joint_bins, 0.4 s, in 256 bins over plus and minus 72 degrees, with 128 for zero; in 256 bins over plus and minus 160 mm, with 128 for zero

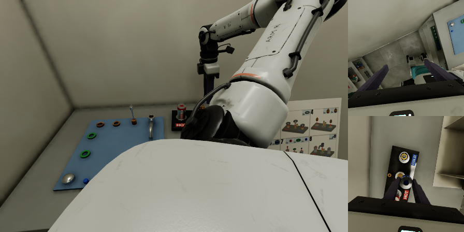R joints 40 138 -79 88 -58 71 115, 44 -707 1043, -11 -2 -99, -24 97 0, 43. L joints 165 31 -119 82 -31 115 -133, 316 198 1378, 0 0 -100, 0 -100 0, 128. Torso joints 407. Base. Head -79 37. Camera 86 -86 1390, 15 -79 -60, -98 -18 0

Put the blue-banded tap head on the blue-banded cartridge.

135 123 109 105 134 128 123 66 128 128 128 128 128 128 128 255 128 128 128 128 128 128
